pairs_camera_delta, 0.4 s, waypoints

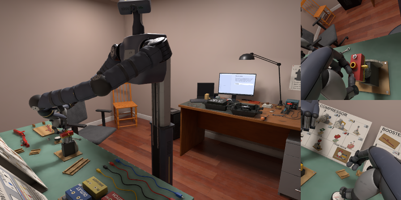R -586 140 1184, 7 92 -38, -53 -29 -80, 46, tips 15 16 124, 24 77 126, 7 77 126, -10 40 66, -21 39 60. L -471 178 991, 1 97 23, -22 23 -95, 1, tips 18 -34 106, 19 -55 107, 6 -45 63, -10 -41 57, -22 -41 52. Base. Camera 1383, -2 -97 -23

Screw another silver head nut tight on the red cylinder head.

R: position x=+0 y=+0 z=-1 grip=+1 thumb thumb_x=+0 thumb_y=+0 thumb_z=+0 index index_x=+0 index_y=+0 index_z=+0 middle middle_x=+0 middle_y=+1 middle_z=+0 ring ring_x=+0 ring_y=+0 ring_z=+0 little little_x=+0 little_y=+0 little_z=+0 | L: position x=-1 y=+0 z=+0 rotation rx=-0.4 ry=-12.2 rz=-3.2 grip=+6 thumb thumb_x=+0 thumb_y=+4 thumb_z=+0 index index_x=+0 index_y=-4 index_z=+0 middle middle_x=+0 middle_y=+0 middle_z=+0 ring ring_x=+0 ring_y=+0 ring_z=+0 little little_x=+0 little_y=+1 little_z=+1 | base forward=+0 left=+0 turn_left=+0.0
